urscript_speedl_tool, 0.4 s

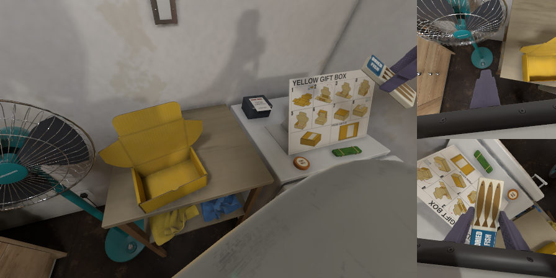R 449 166 369, 1 95 32, -62 25 -74, 55. L -380 171 115, -20 93 31, 84 0 55, 0. Base. Head -33 46. Camera 1367, 0 72 70, 100 0 0

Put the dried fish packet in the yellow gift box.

speedl(in_tool([-0.143, 0.079, 0.120, -0.12, 0.03, -0.29]), a=5) # right
rq_move(149) # right
speedl(in_tool([0.000, 0.000, 0.000, 0.00, 0.00, 0.00]), a=5) # left
rq_move(254) # left
set_base([0.000, 0.000, 0.000])
set_head([0.00, 0.00])
